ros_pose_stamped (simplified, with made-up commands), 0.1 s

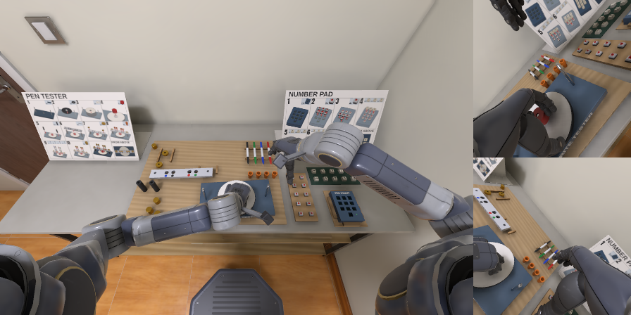R 438 -140 212, 0 1 -100, 94 34 0, 96, tips 15 -12 123, 21 106 124, 4 106 125, -13 107 122, -28 104 102. L 372 -19 63, 0 0 -100, -96 29 0, 47, tips 15 -16 125, 24 -77 125, 7 -77 125, -10 -40 66, -21 -39 59. Base. Head 0 52. Camera 108 -2 673, 62 0 -79, 0 -100 0
right_pose: {position: {x: 0.4381, y: -0.1398, z: 0.2118}, orientation: {x: -0.573, y: -0.819, z: -0.002, w: 0.003}}
right_gripper: {position: 0.0960}
right_thumb: {thumb_x: 0.0150, thumb_y: -0.0120, thumb_z: 0.1231}
right_index: {index_x: 0.0211, index_y: 0.1057, index_z: 0.1242}
right_middle: {middle_x: 0.0040, middle_y: 0.1063, middle_z: 0.1253}
right_ring: {ring_x: -0.0125, ring_y: 0.1067, ring_z: 0.1216}
right_little: {little_x: -0.0282, little_y: 0.1044, little_z: 0.1022}
left_pose: {position: {x: 0.3724, y: -0.0189, z: 0.0634}, orientation: {x: -0.598, y: 0.802, z: 0.000, w: 0.002}}
left_gripper: {position: 0.0465}
left_thumb: {thumb_x: 0.0147, thumb_y: -0.0159, thumb_z: 0.1247}
left_index: {index_x: 0.0239, index_y: -0.0773, index_z: 0.1253}
left_middle: {middle_x: 0.0074, middle_y: -0.0775, middle_z: 0.1254}
left_ring: {ring_x: -0.0096, ring_y: -0.0400, ring_z: 0.0657}
left_little: {little_x: -0.0212, little_y: -0.0388, little_z: 0.0595}
base: {forward: 0.0000, left: 0.0000, turn_left: 0.000}
head: {pan: 0.000, tilt: 0.902}

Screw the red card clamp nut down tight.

right_pose: {position: {x: 0.4384, y: -0.1393, z: 0.2118}, orientation: {x: -0.573, y: -0.819, z: -0.001, w: 0.002}}
left_pose: {position: {x: 0.3661, y: 0.0000, z: 0.0631}, orientation: {x: -0.599, y: 0.801, z: 0.001, w: 0.002}}
left_gripper: {position: 0.0454}
left_thumb: {thumb_x: 0.0148, thumb_y: -0.0153, thumb_z: 0.1247}
left_index: {index_x: 0.0238, index_y: -0.0777, index_z: 0.1253}
left_middle: {middle_x: 0.0060, middle_y: -0.0745, middle_z: 0.1246}
left_ring: {ring_x: -0.0096, ring_y: -0.0399, ring_z: 0.0656}
left_little: {little_x: -0.0210, little_y: -0.0387, little_z: 0.0595}
